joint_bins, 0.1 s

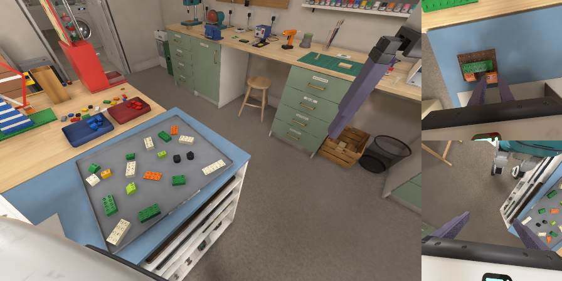R joints 109 36 -73 98 -69 115 -111, 410 -163 1188, 0 0 -100, 0 100 0, 128. L joints 71 127 -116 68 -60 58 -6, -43 752 861, 0 0 -100, 90 -43 0, 30. Torso joints 397. Base. Head 20 45. Camera 146 28 1368, 66 24 -71, 34 -94 0

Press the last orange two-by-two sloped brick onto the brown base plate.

128 128 128 128 128 128 128 255 129 128 127 127 128 128 127 0 128 128 128 128 128 128
